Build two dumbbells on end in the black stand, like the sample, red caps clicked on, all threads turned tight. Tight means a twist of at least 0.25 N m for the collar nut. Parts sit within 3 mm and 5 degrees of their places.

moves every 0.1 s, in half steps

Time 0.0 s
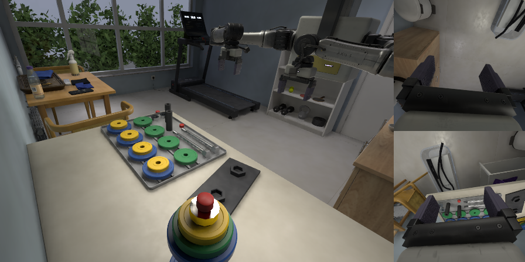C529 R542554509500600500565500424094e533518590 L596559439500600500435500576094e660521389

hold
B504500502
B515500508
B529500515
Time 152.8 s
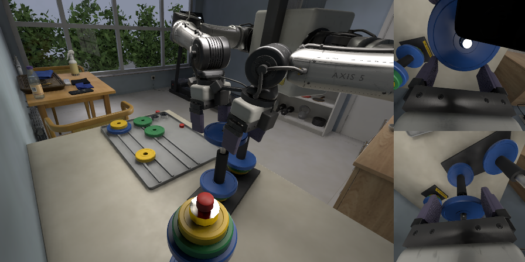C529 R512563371509599489578499563083e488508455 L528563351490599510577501564083e605512309

R518556484 L491556517
R518534484e506518492 L491534517
R516514482 L489514515e490500501
R516504482 L489504515e491494502
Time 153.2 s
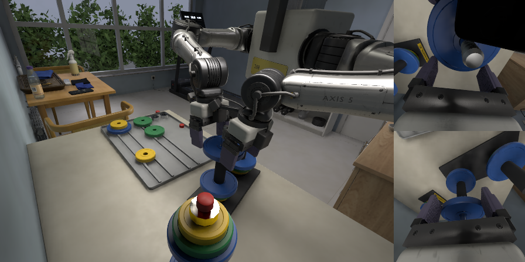C529 R512573371509599490578499563083e488512454 L529573351490599510577501564083e604515309

R516500482 L489500515
R515500484492500497511 L491500514506502503511
R512496489 L495494510
R507494496 L500496503
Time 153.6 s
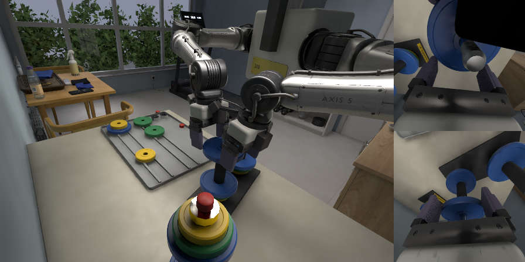C529 R512574371510599489578500563083e488513454 L529574351490599510577501564083e604515309

R501494501 L504496496
R493498507 L508496490
R493500507499500499500
L501500499
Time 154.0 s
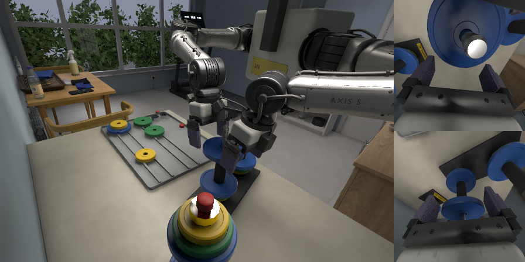C529 R512574372511598486578500563094e487513456 L530573350489599512577500563094e607515309

R499500501
hold
hold
R500500500
R500498500 L501498499
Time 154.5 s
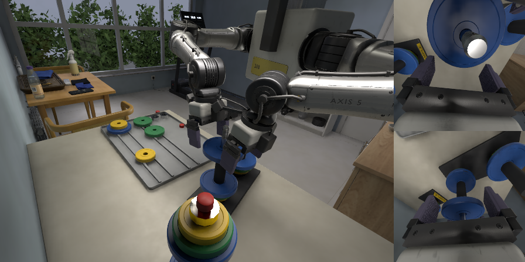C529 R512574372511598486578500563094e487513457 L530574350489599513577500563094e607515309

R496486504 L503494497
R492472510 L504486496
R489458515500502500500 L506476492
R488450519499508499500 L508466488
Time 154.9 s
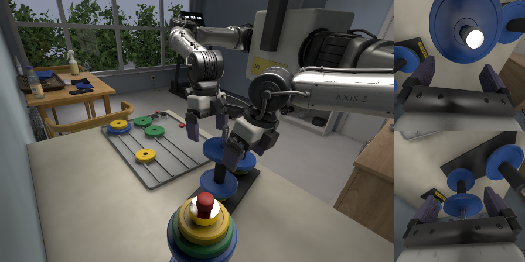C529 R510568374511598486578500562094e485510459 L531570349489599512577501563094e609514309

R482460530499516499500 L503460489
R475480547499526499500 L493458493501502499500
R464506568496538498500e463482569 L478458490501504499500
R455528584494550497500 L464458487500506500500
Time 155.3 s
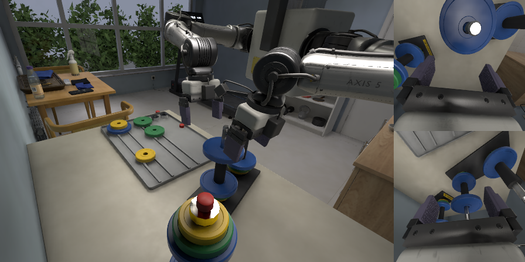C529 R505564384509598482589501546094e479505470 L529561347490599513578500562094e609513309

R448542594494556497500 L447462481500506500500
R447550600494560497500 L435468476500508500500
R446552601493562498500 L428474471500508500500e439482501
R446554601494562500500 L425478471499508501500e435478506
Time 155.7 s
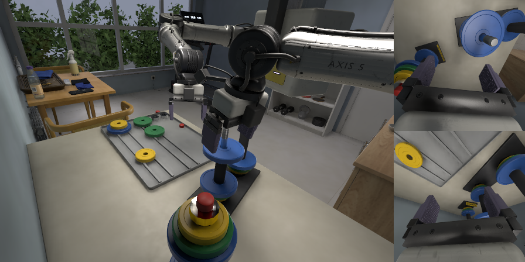C529 R493574406500597475600500503094e470508493 L516554341490599514582500558094e598509309

R446556601494564500500 L422482471499508501500
R447554602493564501500 L423484472500508500500
R446552604494562503500e497528598 L425484471500508500500e462498505
R446554604494562503500e503530595 L425484471499508501500e433488515
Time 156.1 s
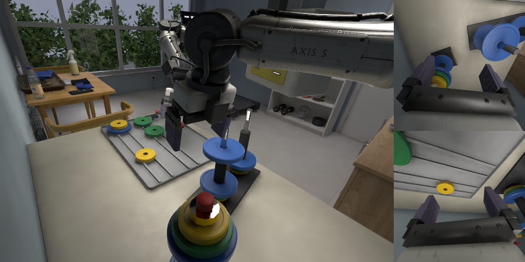C529 R481586428487595473590500457094e468514515 L499550335491598515585500553094e583507311

R444554602496562504500e509538592 L428486471499508499500e431484520
R444554602496562504500e514542590 L435486476500506500500
R450552594496558504500e518542576 L447490481499504501500
R458554582497552506500e517538560 L457492482499504501500
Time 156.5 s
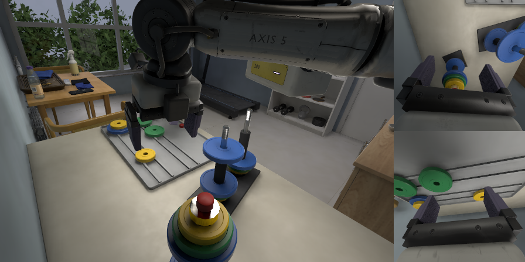C529 R470597450473594478562500421094e471522534 L485547330492599515588500548094e570504315

R469554561498540504500e514534539 L468494486
R478548541498528504500 L478496490
R488540522500516503500 L486498494
R497528508500506500500 L493498495
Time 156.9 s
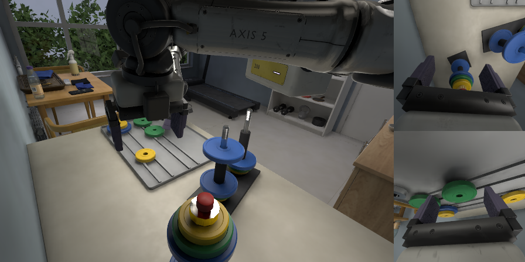C529 R465608460466593485542500409094e473530541 L480546328492599515588500547094e565504317

R499514501
R500504500
L499500501
hold
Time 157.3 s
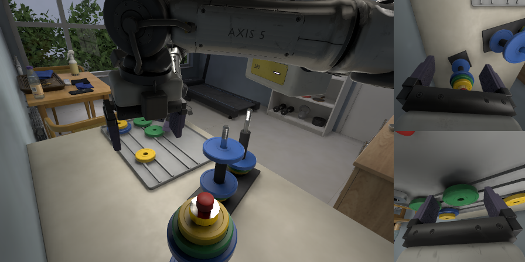C529 R465610460466593485541500409094e474531541 L479546327492599515588500547094e565504317

hold
hold
R499506501
R497512503500502500500
R496516501
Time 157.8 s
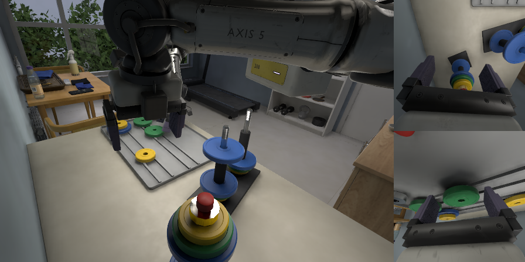C529 R464611461466593485541500409094e474532540 L479546327492599515588500547094e565504318

R494516497
R485512492
R472506487
R465502486 L500500500
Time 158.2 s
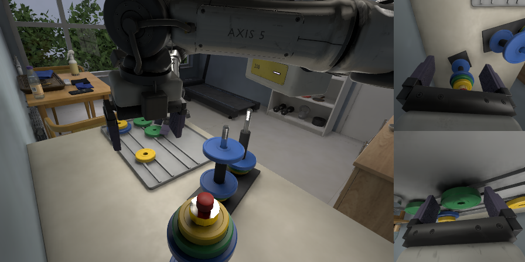C529 R461614459466593485541500409094e473533538 L479546327492599515588500547094e565504318

R464500484e492490480
R471502486
R481506491
R490508495
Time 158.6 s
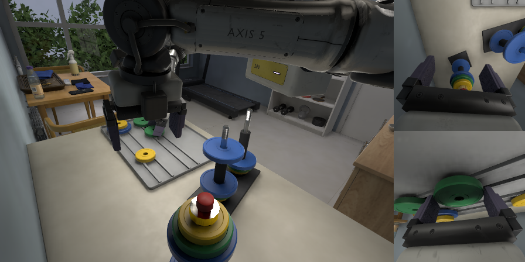C529 R454614456466593485541500409094e472532535 L479546327492599515588500547094e565504317

R494508497
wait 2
R500500500500500500460
R500500500500500500460
R500500500500500500460
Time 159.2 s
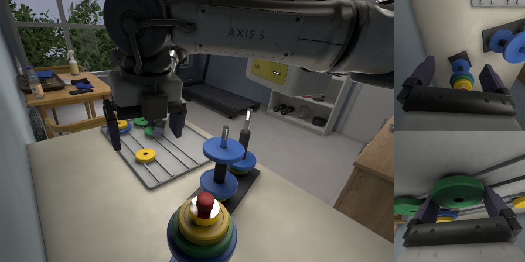C529 R454615456466593485541500409094e472533534 L479546327492599515588500547094e565504317

hold
hold
R500500500500500500490
R500500500500500500490
R500500500500500500490
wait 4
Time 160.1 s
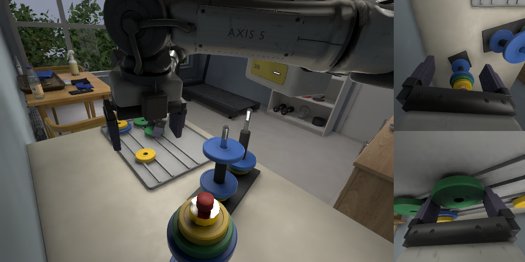C529 R454615456466593485541500409090e472533534 L479546327492599515588500547094e565504317

R500486500
R500470500
R502444493499496501500
R506422483499490501500
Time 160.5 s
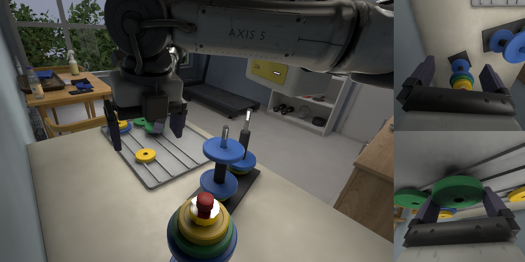C529 R455608455466593484543500410090e472530536 L479546327492599515588500547094e565504317

R523412463500480500500e491446487
R537414442500472500500e489450470
R549420423500468500500e487452453
R556428413500468500500e487462436
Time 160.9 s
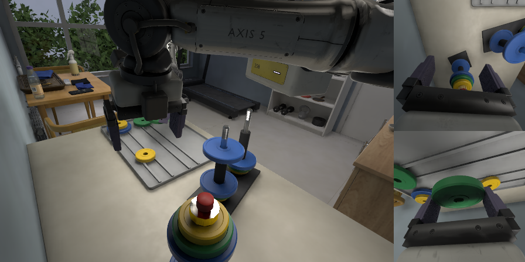C529 R463591442470593477561500420090e470519530 L479546327492599515588500547094e565504317

R559432411500466500500e488466430
R559434411500466500500e493462427 Le500504500
R561436412500466500500e496458425
R559434411499466501500e502460419
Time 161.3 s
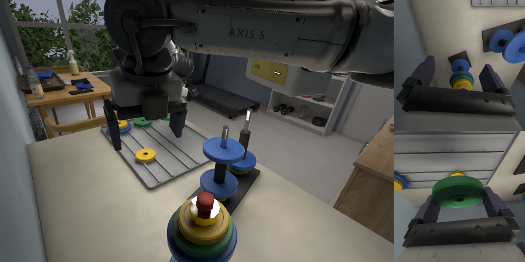C529 R477577422477593471579500438090e468512514 L479546327492599515588500547094e565504317

R559436411499466499500e505466425
R561436412499468499500e509468424
R559434411499468501500e515462419
R559436411500466500500e519468417
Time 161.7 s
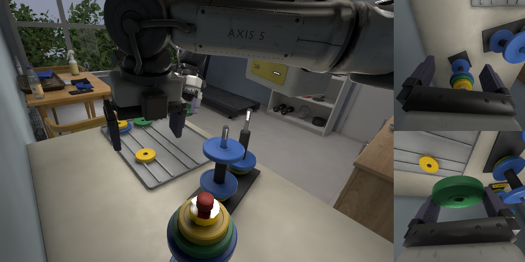C529 R490564403485593466592500460090e470504496 L479546327492599515588500547094e565504317

R561434412500466500500e524472419
R559434414499468501500e528472421
R561436412499468501500e532476419
R561440412500466500500e536482418
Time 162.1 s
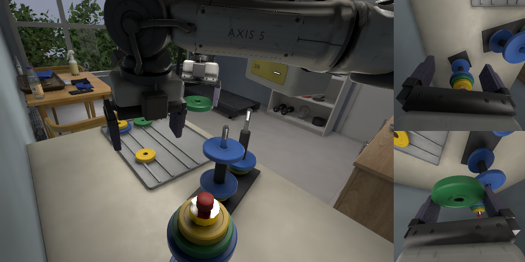C529 R503551384494593463599500484090e476499478 L479546328492599515588500547094e565504317

R562446411499466499500e542488416
R561456412499468499500e546494417
R555474420499474501500e544502427
R545494434499478501500e540512437
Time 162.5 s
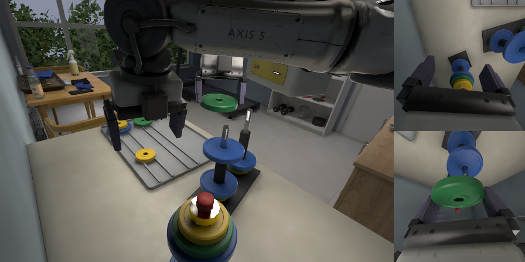C529 R516544365502593463600500507090e486498461 L479546327492599515588500547094e565504317

R533518453500482500500e527524456
R520534471500488500500e517526471
R508534485499494501500e508520485
R500524494500498500500e502514496
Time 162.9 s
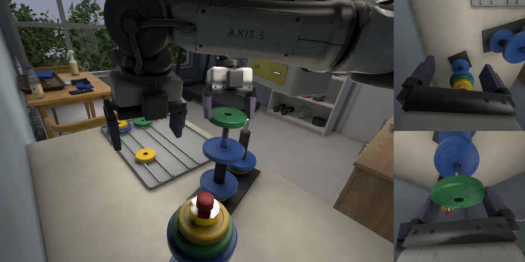C529 R520551359505593463599500515090e490503453 L479546327492599515588500547094e565504317

R500510500e499508501
Re500498500
hold
hold
R499498501
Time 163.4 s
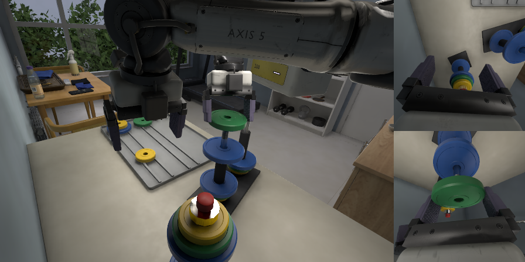C529 R520552359506593463599500515090e490504453 L479546327492599515588500547094e565504317

R500502500500498500500
R499508499
R499510499
R500510500
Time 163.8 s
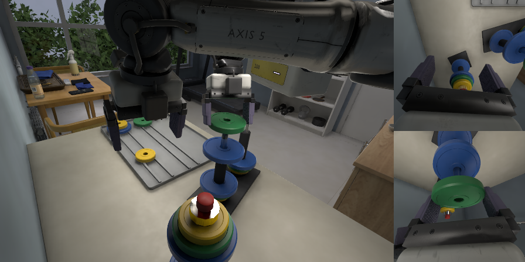C529 R520554359506593463599500516090e490505453 L479546327492599515588500547094e565504317

R500508500
R500504500
R500500500
R500498500
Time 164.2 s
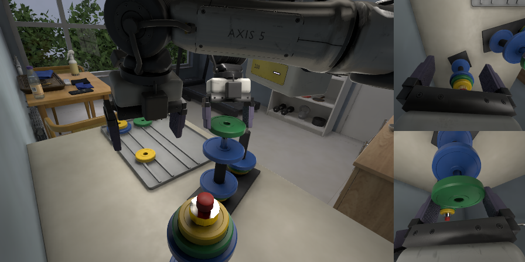C529 R520556359506593463599500516090e490506453 L479546327492599515588500547094e565504317

hold
hold
R497508500
R497522500
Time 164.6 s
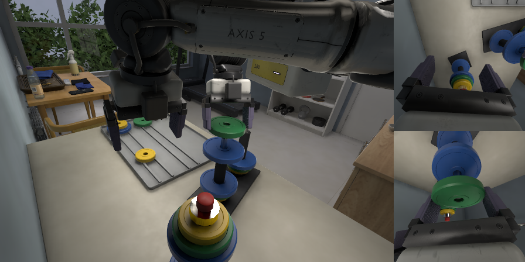C529 R520557359506593463599500516090e490507453 L479546327492599515588500547094e565504317

R500540500
R500550500
R500540500e502516496
R500524500
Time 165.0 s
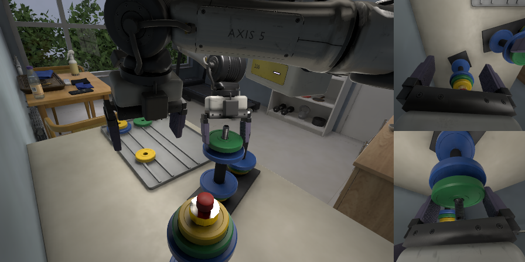C529 R521567359506593463599500516090e490512452 L479546328492599515588500547094e565504317

R497510500
R499504501
R499500501
R500504500500500500510
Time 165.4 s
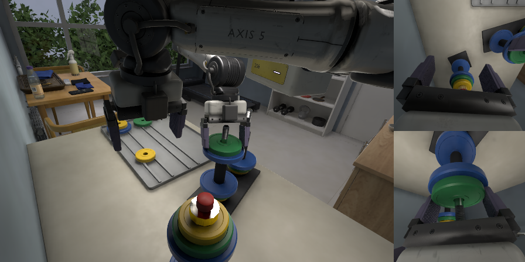C529 R520569359506593463599500516090e490513452 L479546328492599515588500547094e565504317

hold
hold
R500502500
hold
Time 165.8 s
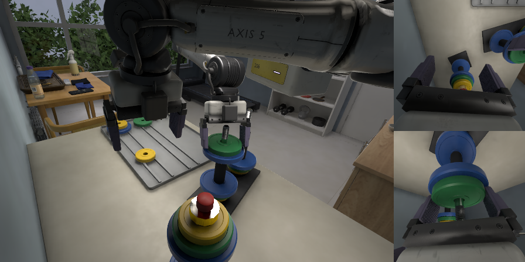C529 R520570359506593463599500516094e490513452 L479546327492599515588500547094e565504317

R500500500
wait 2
R500498500
R500492500
R500486500
R500484500
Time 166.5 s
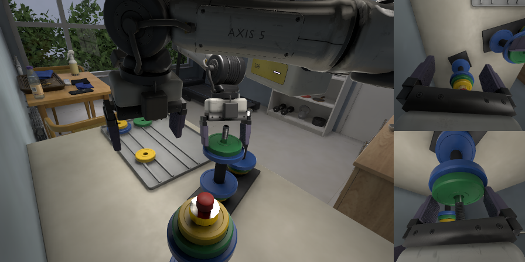C529 R520568359506593463599500516094e490513452 L479546327492599515588500547094e565504317

R500484500
R500490500
hold
hold
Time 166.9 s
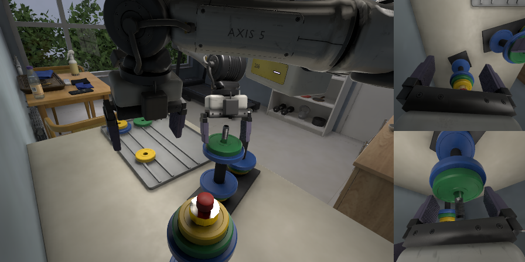C529 R520566359506593463599500516094e490512452 L479546327492599515588500547094e565504317

R498486504
R497470511
R496454517501504501500
R495448521503508500500
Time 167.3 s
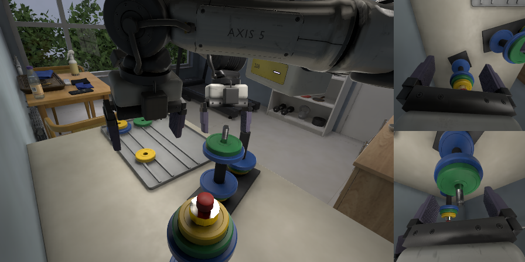C529 R520558362505593464599500514094e489508454 L479546327492599515588500547094e565504317

R484454530506516500500e489460521
R474470543508528500500e486458529
R462490565514542501500e480464537
R451508583517552498500e472472550
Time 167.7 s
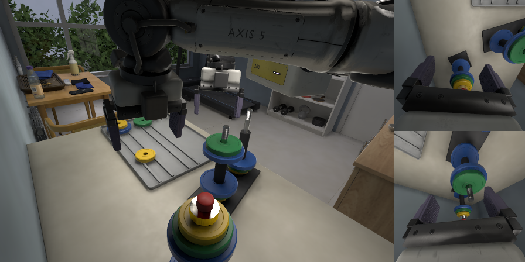C529 R513553373497596471599500489094e485500461 L479546327492599515588500547094e565504317

R446524592520560495500
R445534597522564494496
R443536598519564491500
R443536598517564489500e469504567
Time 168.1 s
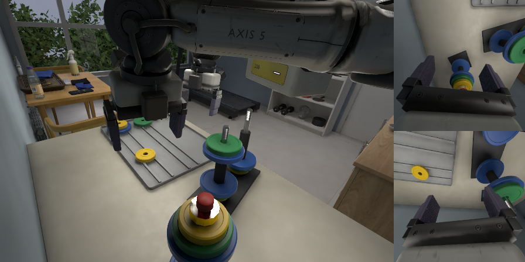C529 R501560394492599488583499445094e478498474 L479546327492599515588500547094e565504317

R445536597518564487500e471506567
R443536592516564485500e473512571
R438538589512566484500e474520575
R435538586511564482500
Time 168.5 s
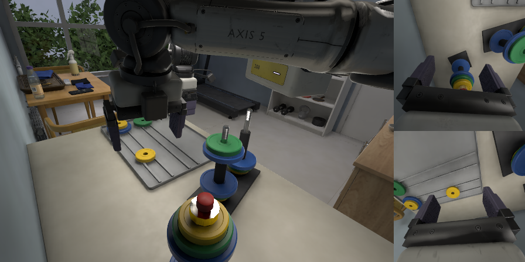C529 R488568415501600500547499412090e472501490 L479546327492599515588500547094e565504317

R433536580509564481500
R429536576507564480500
R425536572504564480500
R422536566502564479500e494530573
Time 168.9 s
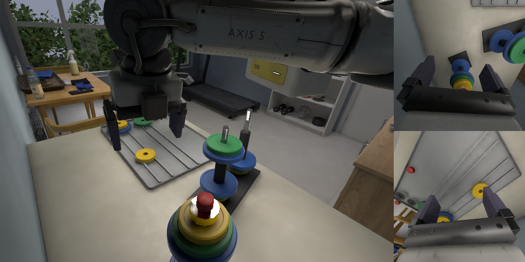C529 R472576431517599500500500400090e468508508 L479546327492599515588500547094e565504317

R418536561500564479500e498530569
R414536554497564481500e500534562 Le500502500
R411536551494564481500e503536557
R407534547489564483500
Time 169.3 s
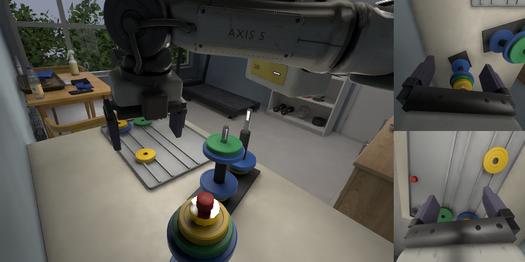C529 R453584443529595485452500412090e468515521 L479546327492599515588500547094e565504317

R403534542488564484500
R402532541487564485500
R402534538485564487500
R402534538485564489500
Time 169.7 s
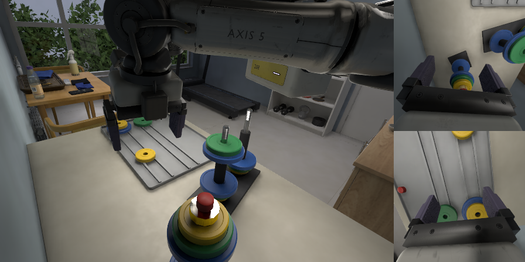C529 R432591452526588461416501445090e470525529 L479546327492599515588500547094e565504317

R409536534485560492500
R419538530485554495500e507534505
R437542523486542497500e507532496
R455542514490530498500
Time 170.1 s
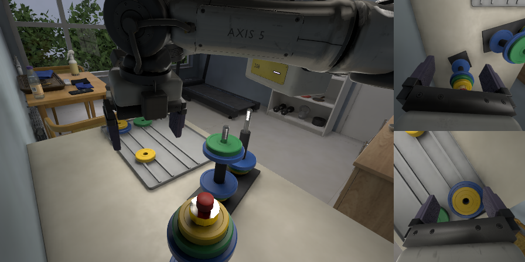C529 R415600458513583445402501479090e471533530 L479546328492599515588500547094e565504317

R476536506496516501500
R490526501499506501500
R497514500499502501500
hold
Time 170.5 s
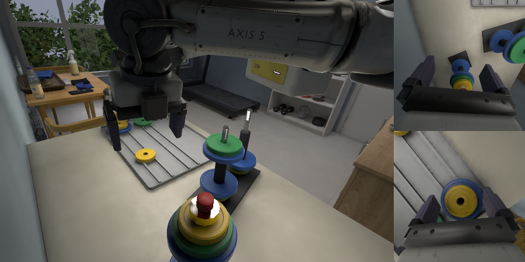C529 R413605459510582443401501484090e472538528 L479546327492599515588500547094e565504317

hold
hold
R501506499
R503514497501500501500
R504522499
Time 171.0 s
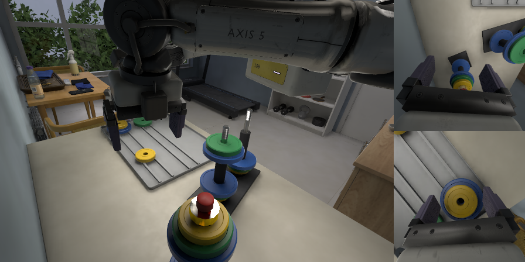C529 R413606459509582443401500484090e472539528 L479546327492599515588500547094e565504317

R503524500
R499520501
R497512500
hold
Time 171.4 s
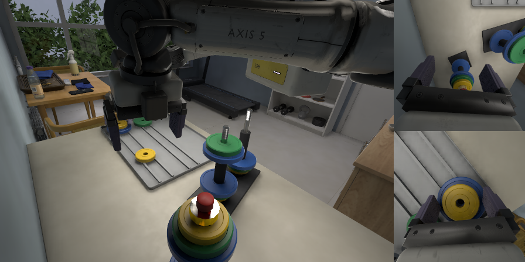C529 R414610459509582443401500484090e473541526 L479546327492599515588500547094e565504317

hold
R501500501500500500460
R500500500500498500460
R500500500500500500460
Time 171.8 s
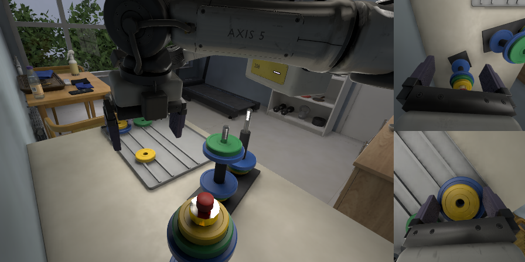C529 R414610459509582443401500483090e473541526 L479546327492599515588500547094e565504317

R501500499500500500500
hold
R500500500500500500460
R500500500500500500490
R500500500500500500490
R500500500500500500490
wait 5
